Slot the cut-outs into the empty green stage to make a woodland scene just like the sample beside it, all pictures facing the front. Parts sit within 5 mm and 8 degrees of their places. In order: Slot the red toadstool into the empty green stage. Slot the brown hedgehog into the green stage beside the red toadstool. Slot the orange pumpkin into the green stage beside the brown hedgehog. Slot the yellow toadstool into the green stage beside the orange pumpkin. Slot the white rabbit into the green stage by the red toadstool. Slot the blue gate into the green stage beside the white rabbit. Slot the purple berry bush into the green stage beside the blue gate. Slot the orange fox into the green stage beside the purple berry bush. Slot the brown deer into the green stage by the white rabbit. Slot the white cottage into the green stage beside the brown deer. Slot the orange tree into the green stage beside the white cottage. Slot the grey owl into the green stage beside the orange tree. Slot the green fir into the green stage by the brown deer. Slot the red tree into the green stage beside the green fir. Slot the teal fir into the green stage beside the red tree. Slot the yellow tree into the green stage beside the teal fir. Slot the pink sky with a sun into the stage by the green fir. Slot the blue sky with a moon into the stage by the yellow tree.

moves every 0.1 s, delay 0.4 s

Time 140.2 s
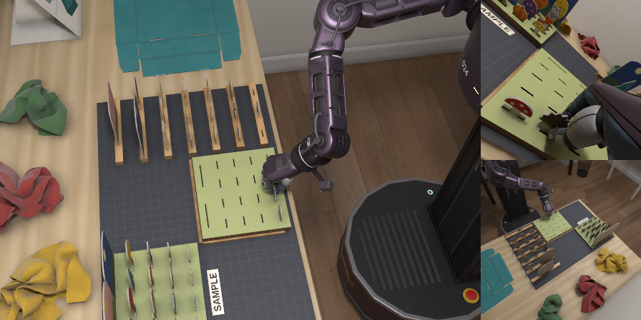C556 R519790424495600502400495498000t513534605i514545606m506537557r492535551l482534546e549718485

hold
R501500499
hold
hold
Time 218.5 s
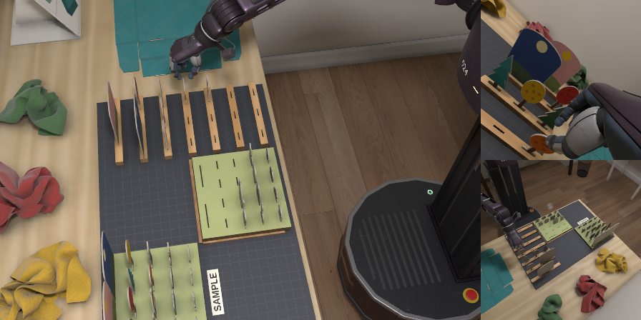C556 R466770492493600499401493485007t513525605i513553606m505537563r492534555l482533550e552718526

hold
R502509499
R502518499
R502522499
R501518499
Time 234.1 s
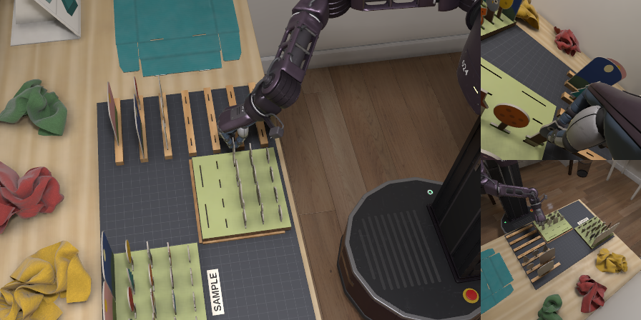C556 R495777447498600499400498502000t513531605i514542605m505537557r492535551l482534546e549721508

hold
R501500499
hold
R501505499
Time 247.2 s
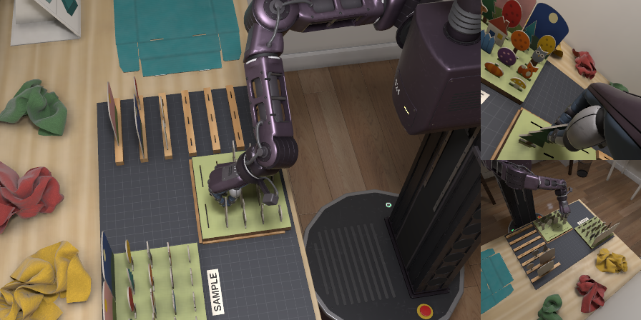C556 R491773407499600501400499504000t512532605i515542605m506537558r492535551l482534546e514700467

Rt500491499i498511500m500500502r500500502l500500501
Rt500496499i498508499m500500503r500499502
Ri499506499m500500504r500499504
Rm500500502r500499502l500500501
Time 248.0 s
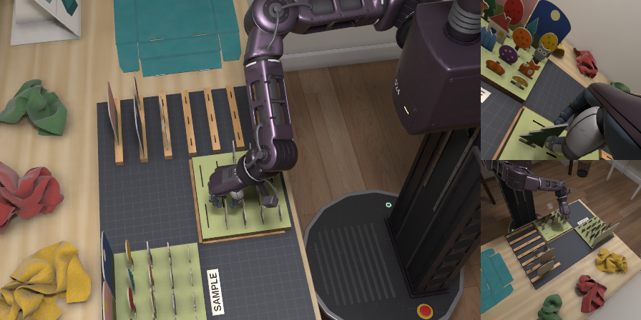C556 R491775407499600501400499504008t512524604i513552605m506537561r492534553l482534547e514702467

R501488500
R501478500l501499501e502483501
R500471501500499501500l501499501e503476504
R497469505500498501500e503474509
R490474516500497501500e500479521
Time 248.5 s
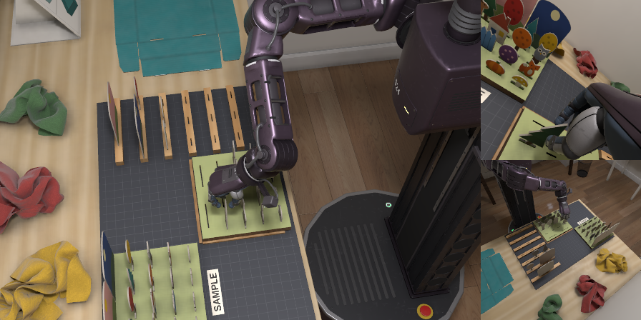C556 R491774407499600501400499504007t512525604i513553606m506537562r492534555l482533549e514701467

R482482529500497501500e497486533
R475489541500497501500e496491543
R471494547500497501500e497495548
R468495550500497501500e499498550
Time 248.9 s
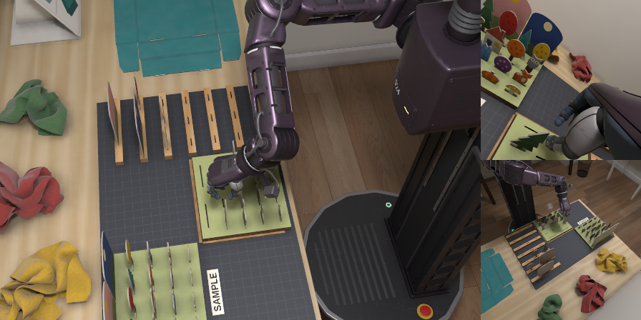C556 R491765407498600501400498502007t512525604i513553606m506537562r492534555l482533550e515694469

R468496551500497501500e502498549
R468495550500497501500e505498547
R469495549500497501500e507500544
R469495549500497501500e508502541
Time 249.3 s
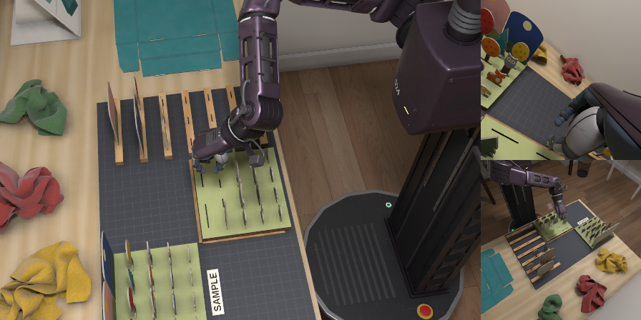C556 R482760421497600501400497498007t512525604i513553606m506537562r492534555l482533550e514689484

R468496550500497501500e510503540
R468495550500497501500e510504535
R468495550500497501500e510505531
R468495550500497501500e510505527
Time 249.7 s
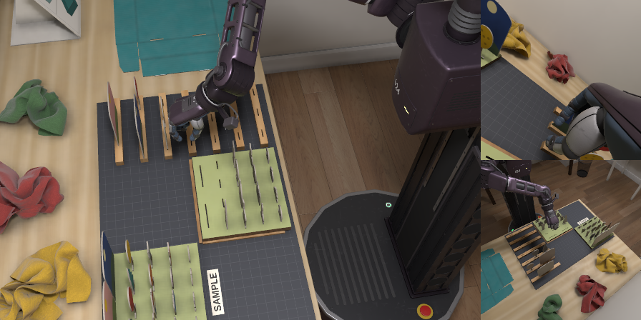C556 R469758441496600500400496494007t512525604i513553606m506537562r492534555l482533550e515689502

R469496549500497502500e508510524
R469498549500497502500
R469501549500497501500
R471509545500498501500
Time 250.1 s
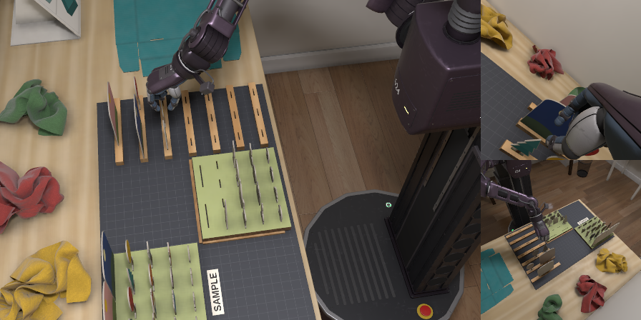C556 R456756460495600500401495490007t512525604i513553606m506537562r492534555l482533550e518691515

R476518538
R485524525
R493524512
R498516503
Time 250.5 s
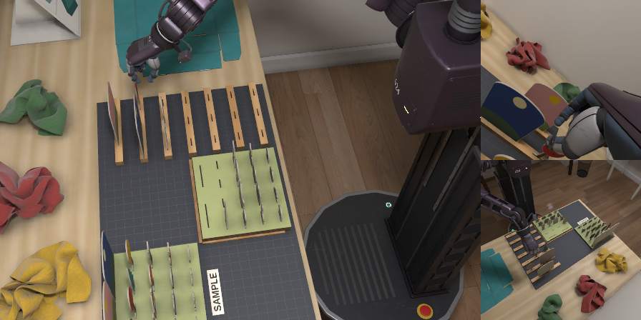C556 R444756479494600499401494486007t512525604i513553606m506537562r492534555l482533550e521695523

hold
R501500499
hold
hold
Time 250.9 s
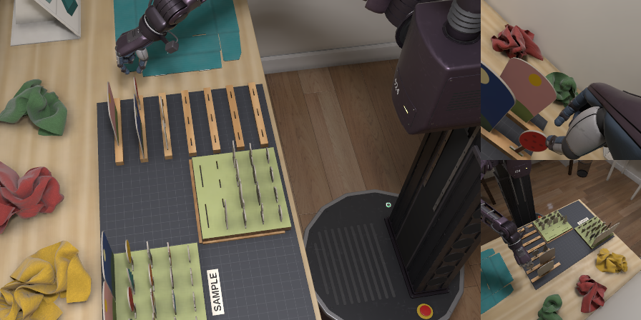C556 R436764491493600499401493485007t512525604i513553606m506537562r492534555l482533550e520702524

hold
R501508499
R501518499e497508496
R501522499e497509495
R501518499
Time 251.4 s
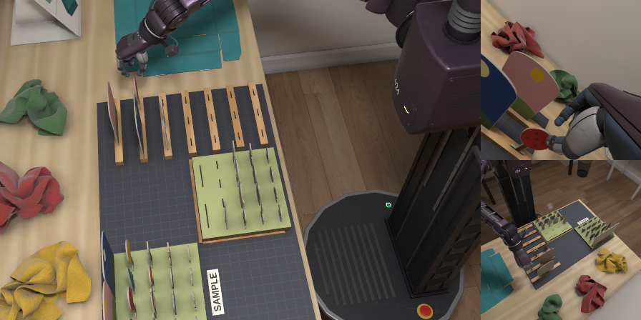C556 R436766491493600499401493485007t512525604i513553606m506537562r492534555l482533550e520704524

R502511499
hold
hold
Rt500505500i500494500
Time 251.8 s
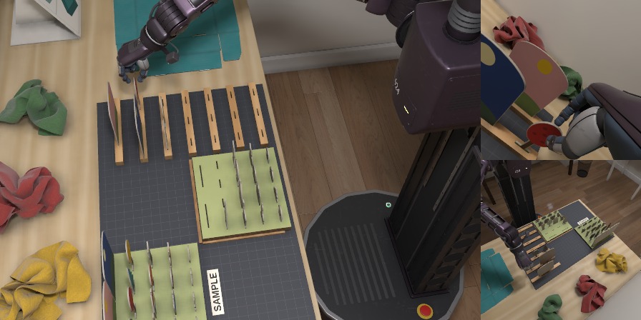C556 R436772491493600499401493485007t512525604i513553606m506537562r492534555l482533550e519706522

hold
Ri500494500
Rt500504500i501493499
Rt500504500i501494499
Rt500504500
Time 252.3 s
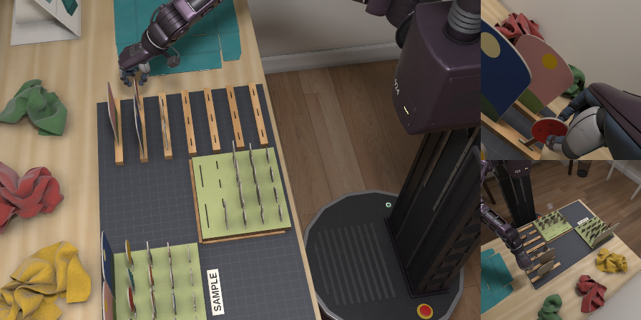C556 R436775491493600499401493485006t512526604i513553606m506537562r492534555l482533550e519707522

R501497499t500501500i500499500
R501488499t501504498i501496498m500500498r500500499l500500499
R501476499m500500497r500500498l500500498
R501461499t501505498i501494498
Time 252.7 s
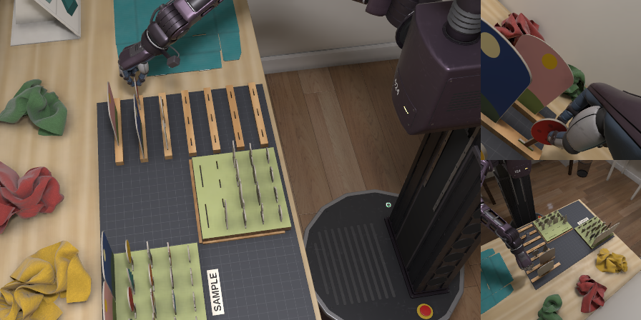C556 R436774491493600499401493485000t512531605i514545605m506537562r492534555l482533550e519707522

R502450500500501500500i500495499m500500497r500500498l500500498
R501441500500502500500r500500498l500501499e507470504
R502439498r500501498l500501499
R504442494500501500500
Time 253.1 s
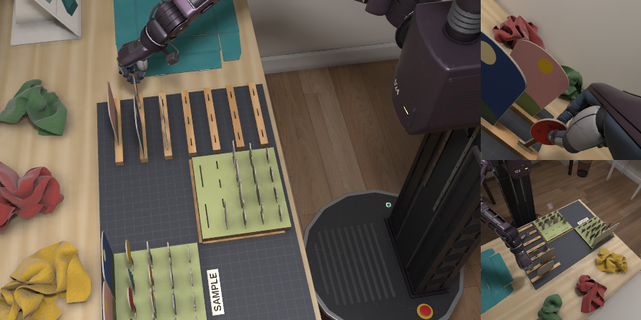C556 R436770491493600499401493485000t513532604i514544605m506537561r492534554l482533549e519705523

R508449489500502500500
R516463479
R524477468
R532494458501501500500e504482495
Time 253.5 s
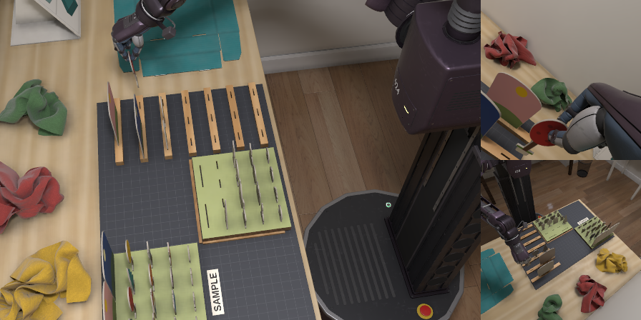C556 R436750491493600499401493487000t513532604i514543605m506537558r492534552l482533547e522695525

R535505453500502500500e501484491
R536514451500502499500
R535519452500502499500
R535522452
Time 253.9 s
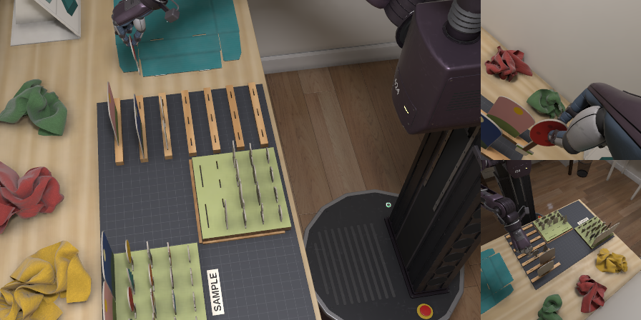C556 R441735484493600499401493489000t513532604i514543605m506537558r492534551l482534547e524687525

R535523452500502500500
R535522453e489500472
R535522453499502500500e489500468
R536522453e489501464
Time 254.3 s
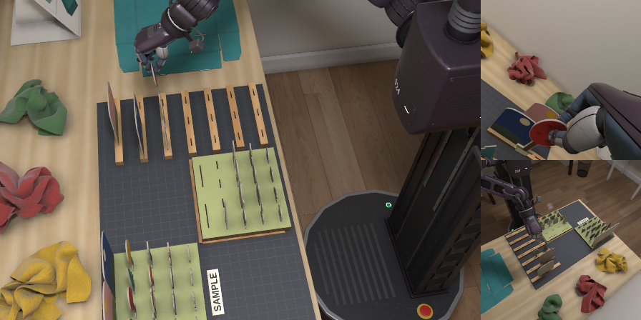C556 R455739466493600500401493491000t513532604i514543605m506537558r492534551l482534547e523683520

R536523452500502500500
R535523452
R534523453500502500500
R532524457
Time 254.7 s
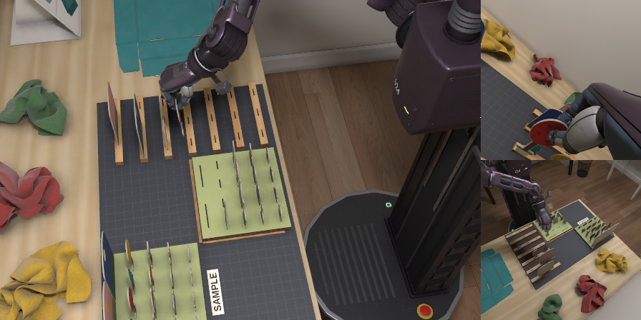C556 R468748448493600500400493493000t513532604i514543605m506537558r492534551l482534547e519683509

R528525463e496513459
R519524475e497514471
R510522487e498512483
R504514496e498510495
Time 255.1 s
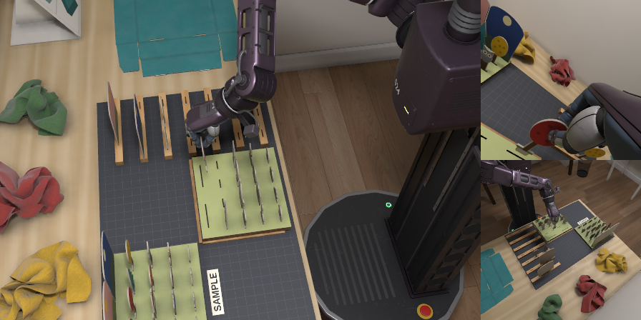C556 R481757430493600500400493496000t513532604i514543605m506537558r492534551l482534547e515686493

hold
hold
hold
hold
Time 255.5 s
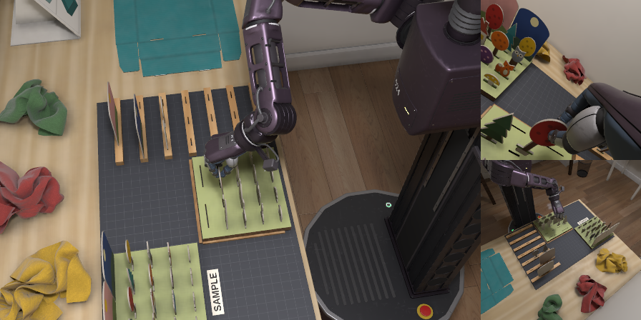C556 R489766419493600500400493496000t513532604i514543605m506537558r492534551l482534547e513692481

R502503500499499503500
R504506501498498506500
R504506501498498505500
hold
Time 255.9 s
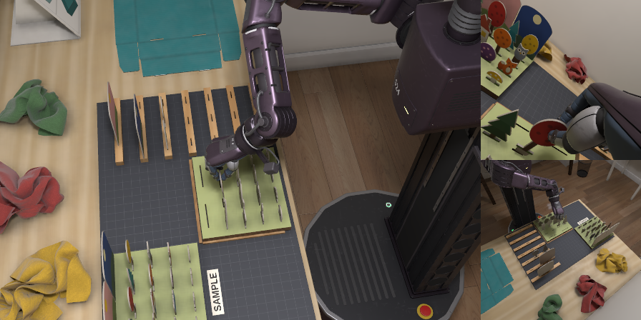C556 R489768419493600500400493496000t513532604i514543605m506537558r492534551l482534547e513693480

hold
hold
hold
R502500500499500500500
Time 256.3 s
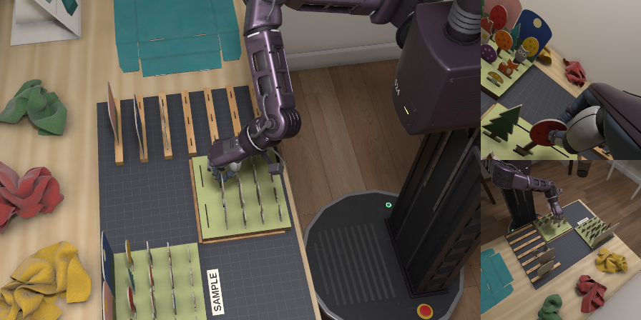C556 R489769420487599497401487494000t513532604i514543605m506537558r492534551l482534547e513694481

R502501500
R502503500
R501504499
R501504499
R501503499
R501504500
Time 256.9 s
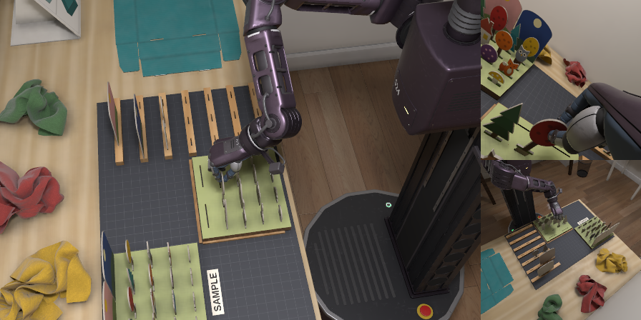C556 R490770420488599496401487494000t513532604i514543605m506537558r492534551l482534547e513695481

hold
hold
hold
R499494499
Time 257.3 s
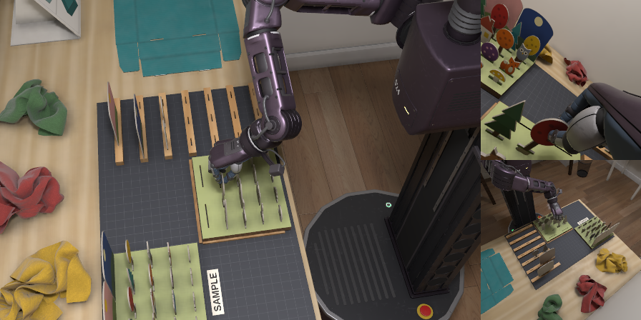C556 R490771420488599496401487495000t513532604i514543606m506537558r492534551l482534547e512696481

R498489498
R498489498
hold
hold
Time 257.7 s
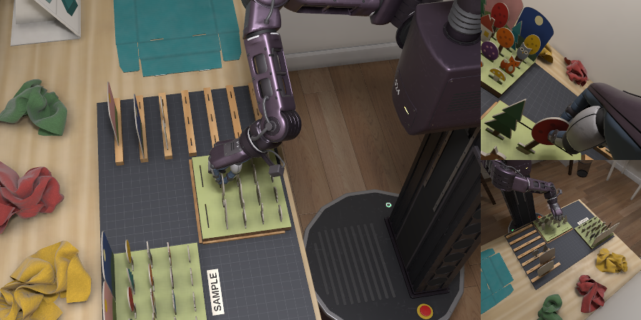C556 R490772420488599496401487494000t513532604i514543606m506537558r492534551l482534547e512696481

hold
R501500500
hold
hold
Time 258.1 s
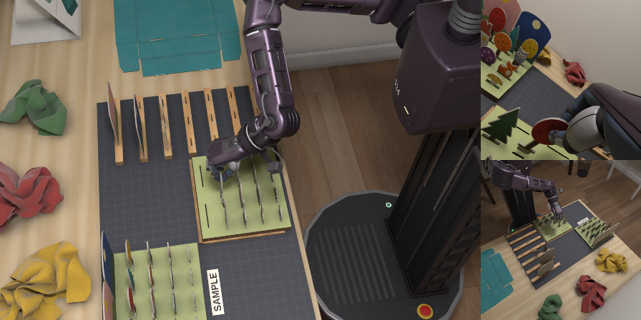C556 R489769420488599496401487495000t513532604i514543606m506537558r492534551l482534547e513694481

R502503500
R503506500
R503505500500501499500e500501497
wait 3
R501500500
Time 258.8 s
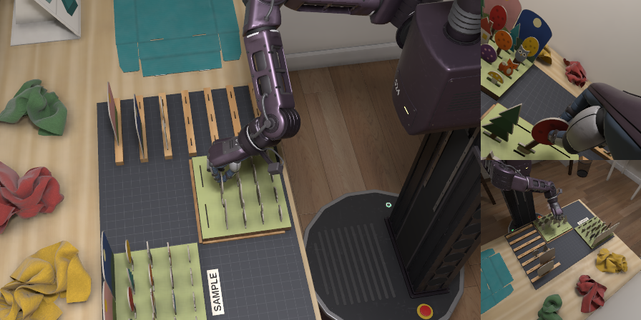C556 R489770420488599497401487495000t513532604i514543606m506537558r492534551l482534547e512695482

R502501499500499501500
R502502499
R502503499
R501504500
R500504500
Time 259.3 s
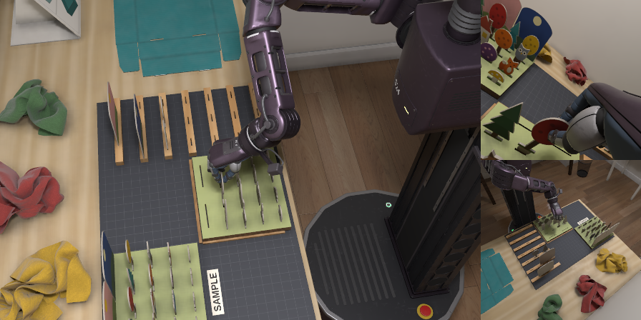C556 R489771420488599496401488495000t513532604i514543606m506537558r492534551l482534547e512695481

R500504500
R501503499
R502502499
hold
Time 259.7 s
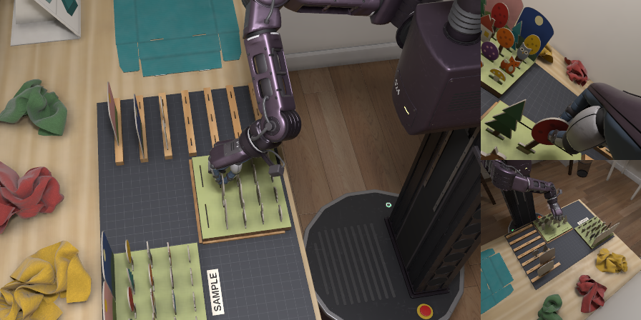C556 R490772420488599496401488495000t513532604i514543606m506537558r492534551l482534547e512696481

hold
hold
R501504500
R501507500t500503500
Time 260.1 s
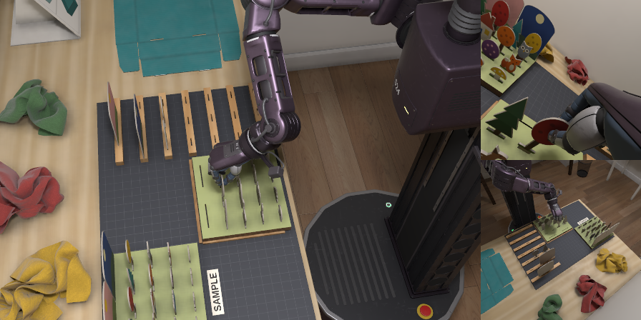C556 R490773420488599496401488495000t513532604i514543606m506537558r492534551l482534547e512697481

R501506499t500501500i500499500
Rt500499500i500501500
Rt500497500i499503500
Rt500495500i499505500
Rt501493499i499512499m500500502r500500502l500500501
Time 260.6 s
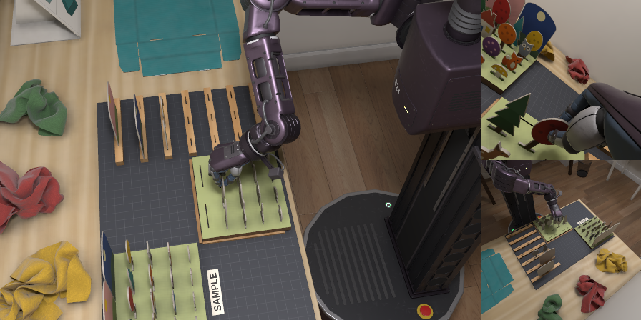C556 R490775420488599496401488495000t512532604i514543605m506537558r492534551l482534547e512698480

Rt501494500m500500503r500499502
Rt500498500i499507499m500500503r500499502
Rt500501500i500502500r500500502l500500501
Rm500500501r500500502l500500501
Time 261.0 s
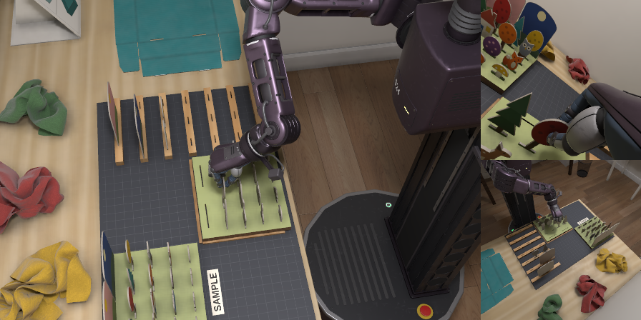C556 R490775420488599496401488495000t512528605i514544606m506537558r492534551l482534547e512699480

Rt500501500i500499500m500500501l500500501
Rl500500501
R501497500l500499502
R501489500
R501480500
R500473501500499500500e504478505
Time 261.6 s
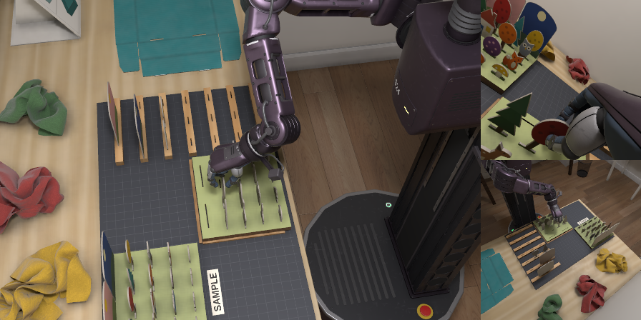C556 R490775420488599496401488495007t513526604i513553605m506537562r492534555l482534549e512699480

R498472503501498499500e504478510
R490477511501498498500e504481517
R482485521501497498500
R472493533501497499500
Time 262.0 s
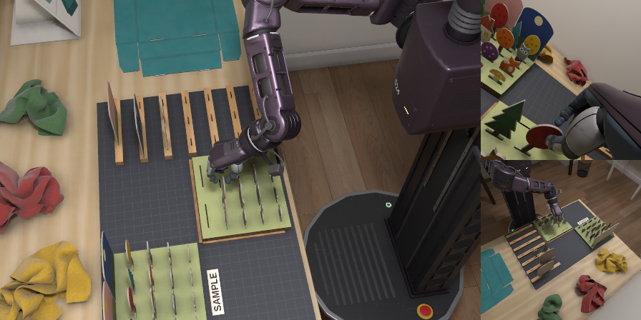C556 R490770420488599496401488494007t513526604i513553605m506537562r492534555l482533550e512696481

R467497540501497499500
R464499543501497498500e505498540
R465499543502497498500e506501537
R465499543502497499500e506509538
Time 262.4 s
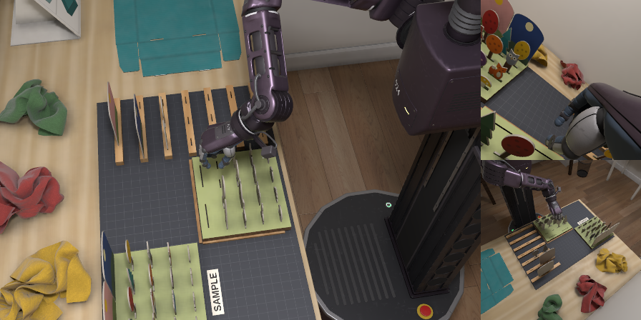C556 R485763425490599497401490491007t513526604i513553605m506537562r492534555l482533550e514689487

R465500543501498499500
R466502541
R470504536500499500500e505513523
R479510526e502518516
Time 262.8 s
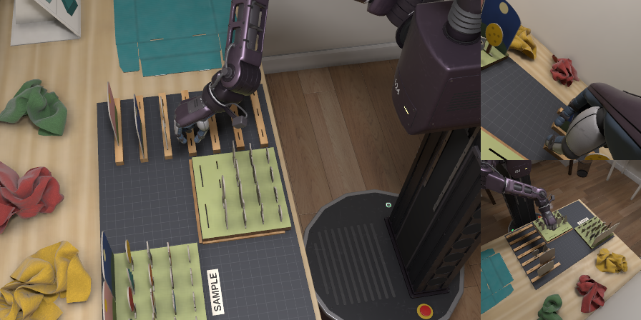C556 R471762442492600498401492487007t513526604i513553605m506537562r492534555l482533550e515689502

R487513516e500516509
R495510506e499511503
R499504501
hold
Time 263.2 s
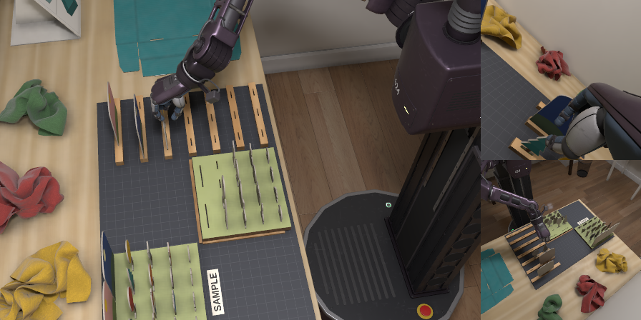C556 R458764457494600499401493485007t513526604i513553605m506537562r492534555l482533550e517694514

hold
R501510499
R501521499
R501527499
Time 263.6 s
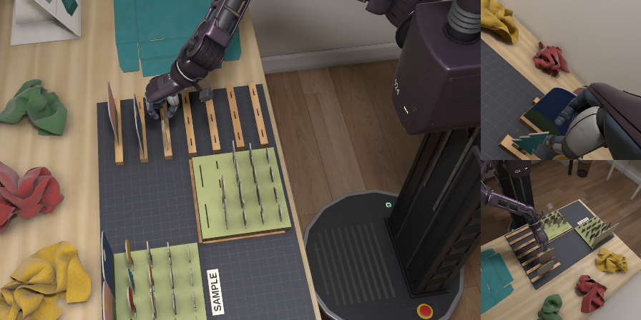C556 R456767460493600499401493485007t513526604i513553605m506537562r492534555l482533550e517698516

R501523499
R501514499
hold
hold
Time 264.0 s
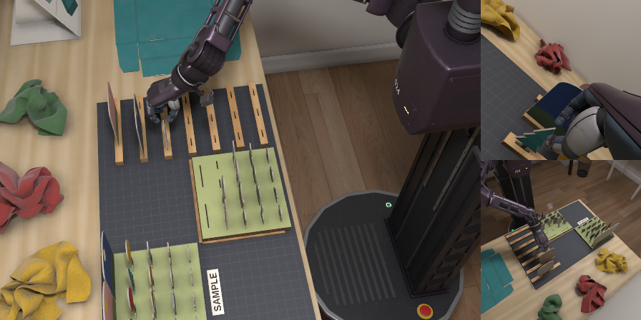C556 R456772460493600499401493485007t513526604i513553605m506537562r492534555l482533550e517701516

Rt500504500i501495500
hold
Rt500504500
Rt500504500i500495500
Rt500504500i500495500
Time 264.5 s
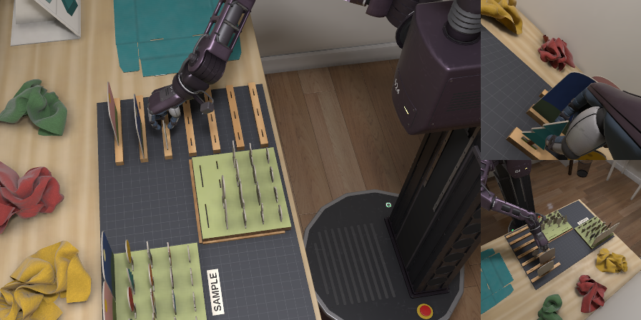C556 R456777460493600499401493485007t513526604i513553605m506537562r492534555l482533550e516705515

Rt499504500i500495500
R501498499t500504500i501496499
R501490499t500501499
R502481498t501504498i501495498m500500499r500500499l501500498
